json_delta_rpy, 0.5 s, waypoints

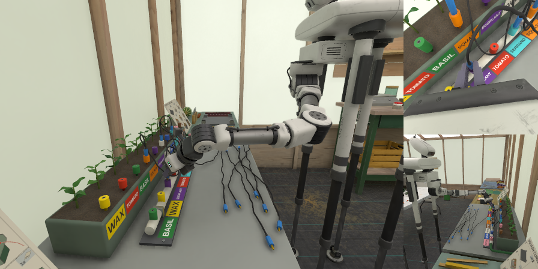R 805 363 93, 59 -41 -69, -56 -83 1, 12. Base. Camera 630 975 413, 9 -96 -28, -100 -8 -2

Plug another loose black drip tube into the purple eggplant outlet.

{"arm": {"position": {"x": 0.1, "y": -0.3, "z": -15.3}, "rotation": {"roll": 0.2, "pitch": 0.6, "yaw": 0.0}, "grip": 0.00}}
